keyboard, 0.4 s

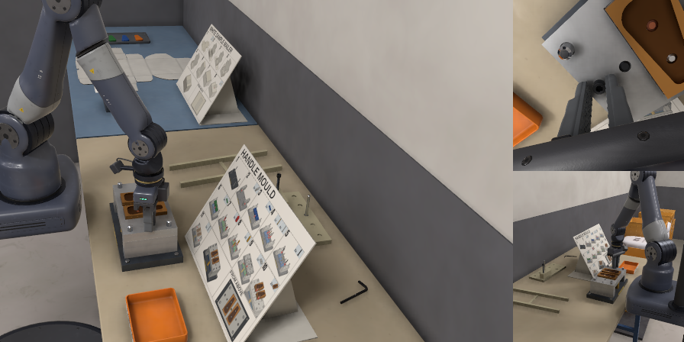R -199 793 1103, 0 100 0, 6 0 100, 18. Base. Camera 899, 4 49 87, 100 -7 0

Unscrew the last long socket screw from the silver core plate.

> r1 w1 q35 x18
